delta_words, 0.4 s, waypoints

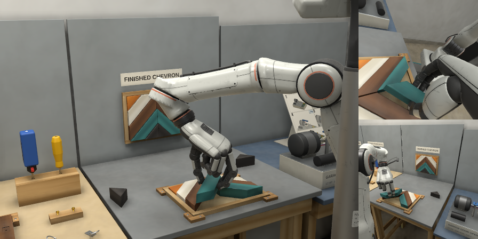R 82 451 1061, -4 99 10, 95 7 -31, 37, tips 22 37 176, 33 96 178, 9 96 178, -15 61 80, -31 60 72. Base. Camera 533, -1 24 97, 100 3 0

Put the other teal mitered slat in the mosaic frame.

R left 2 down 22 away 4 tipnear 1 close 15t501509498i499496499m500495499r500500500l501500500
